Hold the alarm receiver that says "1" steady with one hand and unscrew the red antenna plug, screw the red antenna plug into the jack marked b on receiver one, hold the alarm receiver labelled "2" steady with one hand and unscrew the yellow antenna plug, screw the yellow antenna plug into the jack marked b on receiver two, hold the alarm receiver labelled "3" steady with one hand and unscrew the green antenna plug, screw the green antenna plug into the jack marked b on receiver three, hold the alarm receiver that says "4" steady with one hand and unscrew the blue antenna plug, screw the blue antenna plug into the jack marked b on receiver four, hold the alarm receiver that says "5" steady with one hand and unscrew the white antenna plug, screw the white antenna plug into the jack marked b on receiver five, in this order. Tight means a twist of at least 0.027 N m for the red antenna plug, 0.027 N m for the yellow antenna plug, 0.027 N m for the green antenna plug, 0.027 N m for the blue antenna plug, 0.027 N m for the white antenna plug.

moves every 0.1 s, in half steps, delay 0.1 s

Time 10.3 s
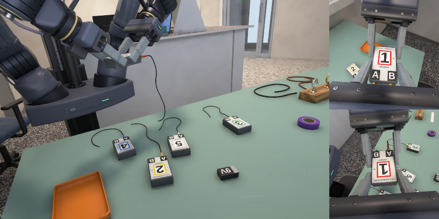C523 R467522386550566556575500434055e374457392 L471521390448562442425500566054e481449492

hold
hold
hold
L500498502500500500512
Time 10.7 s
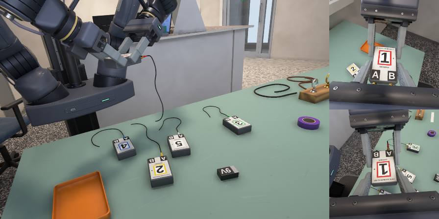C523 R467522386550566556575500433054e374457392 L471521390448563442425500566054e481449491

hold
hold
hold
L498498502
hold
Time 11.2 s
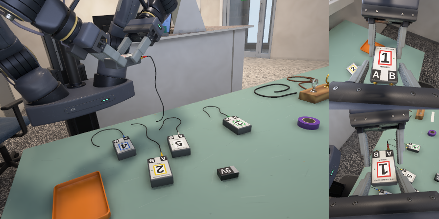C523 R467522386549566556575500434054e374457392 L471521390448563442425500566066e481449492

L500500504498500502500
L506500512492500506500
L514502522486502512500
L524500532480502518500
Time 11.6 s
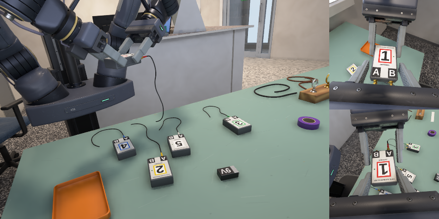C523 R467522386550566556575500434054e374457392 L472522392445557439425500567066e483450493

L528500536474500524500
L526498534468500528500
L522500530466500528500
L516498520466500528500
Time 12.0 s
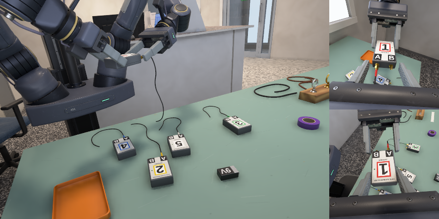C523 R467522386550566556575500434054e374457392 L478522399437532429425500567066e491455497

L512498510468500528460
L512498500474500524460
L512498492480500518460
L510498488486500512500
